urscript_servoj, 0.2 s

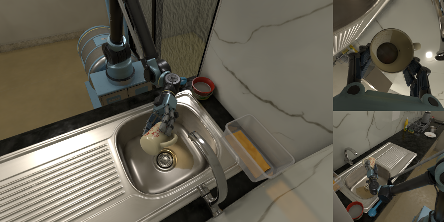R joints -13 17 145 -92 54 140, 934 -57 930, 75 -66 1, 43 50 75, 79. Camera 1203 -203 1474, -50 33 -80, 47 88 7
servoj([-0.2198, 0.2919, 2.5240, -1.5989, 0.9404, 2.4444])
rq_move(87)

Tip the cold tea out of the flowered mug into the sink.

servoj([-0.2198, 0.2927, 2.5246, -1.6017, 0.9409, 2.4470])
rq_move(128)
